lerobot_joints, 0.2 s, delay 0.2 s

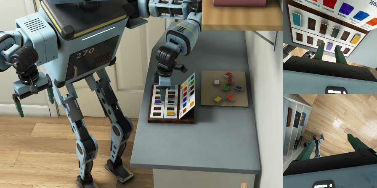R joints 15 118 24 107 118 -90 27, 420 -426 277, 0 0 -100, 0 -100 0, 110. L joints 126 36 -106 112 96 -73 127, 447 126 67, -7 -8 -99, 81 -59 -1, 34. Torso joints 386. Base. Camera 1687 -822 1286, -66 44 -61, 59 81 -5
{"right_j1.pos": 15.1, "right_j2.pos": 117.9, "right_j3.pos": 24.2, "right_j4.pos": 107.5, "right_j5.pos": 118.4, "right_j6.pos": -89.8, "right_j7.pos": 26.6, "right_grip.pos": 100, "left_j1.pos": 125.5, "left_j2.pos": 35.9, "left_j3.pos": -106.0, "left_j4.pos": 111.5, "left_j5.pos": 96.3, "left_j6.pos": -73.5, "left_j7.pos": 127.2, "left_grip.pos": 31, "t1.pos": 385.6, "forward.pos": 0.0, "left.pos": 0.0, "turn_left.pos": 0.0}

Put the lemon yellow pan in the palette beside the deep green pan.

{"right_j1.pos": 14.9, "right_j2.pos": 117.9, "right_j3.pos": 24.2, "right_j4.pos": 107.4, "right_j5.pos": 118.4, "right_j6.pos": -89.7, "right_j7.pos": 26.6, "right_grip.pos": 100, "left_j1.pos": 130.9, "left_j2.pos": 43.1, "left_j3.pos": -104.9, "left_j4.pos": 105.3, "left_j5.pos": 101.3, "left_j6.pos": -79.9, "left_j7.pos": 127.3, "left_grip.pos": 31, "t1.pos": 386.1, "forward.pos": -0.1, "left.pos": 0.1, "turn_left.pos": 0.0}
